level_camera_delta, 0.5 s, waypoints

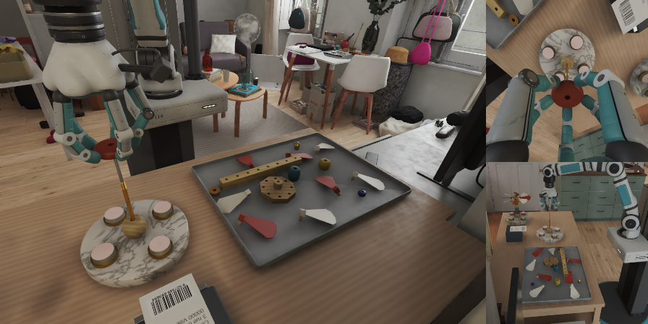R -197 204 345, 0 100 0, -87 0 -49, 46, tips 0 -30 146, 29 -10 146, 19 26 146, -18 26 146, -29 -9 146. Base. Camera 431, 2 56 83, 100 -3 0

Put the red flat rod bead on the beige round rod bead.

R500595501500500500485t500508497i489504495m492491496r508490495l510504496
